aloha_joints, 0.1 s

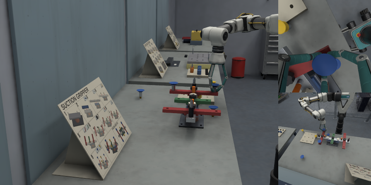R joints 84 70 -94 126 -98 82 117, 361 -242 130, 3 1 -100, -49 87 0, 13, tips 0 -12 197, 12 5 198, -12 6 198. Torso joints 445. Base. Camera 455 1519 603, 17 -95 -27, -98 -18 0
[1.473, 1.220, -1.633, 2.191, -1.713, 1.437, 2.035, 0.07, 0.000, -0.012, 0.197, 0.012, 0.005, 0.198, -0.012, 0.006, 0.198, 0.445, 0.000, 0.000, 0.000]

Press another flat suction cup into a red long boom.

[1.480, 1.220, -1.624, 2.196, -1.701, 1.450, 2.038, 0.15, 0.000, 0.012, 0.188, -0.021, -0.012, 0.182, 0.019, -0.011, 0.183, 0.446, 0.000, 0.000, 0.000]
